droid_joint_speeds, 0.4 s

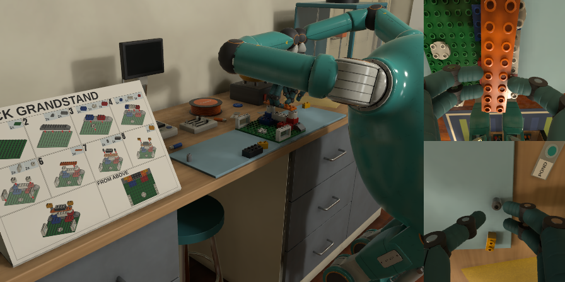R joints 129 72 -101 103 106 -75 53, 521 -216 71, -1 0 -100, 100 1 -1, 20, tips 0 -19 146, 12 18 147, -12 18 147. L joints 117 41 -71 106 -85 93 -4, 435 -7 92, 1 0 -100, -9 -100 0, 25, tips 0 23 130, 12 -20 130, -12 -19 130. Torso joints 375. Base. Camera -319 1129 494, 65 -67 -37, -72 -70 0

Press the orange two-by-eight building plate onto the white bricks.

[0.00, 0.00, 0.00, 0.00, 0.00, 0.00, 0.00, 0.84, 0.000, 0.000, 0.000, 0.000, 0.000, 0.000, 0.000, 0.000, 0.000, 0.02, -0.09, -0.01, -0.09, 0.00, -0.01, 0.16, 0.92, 0.000, 0.000, 0.000, 0.000, 0.000, 0.000, 0.000, 0.000, 0.000, 0.000, 0.000, 0.000, 0.000]
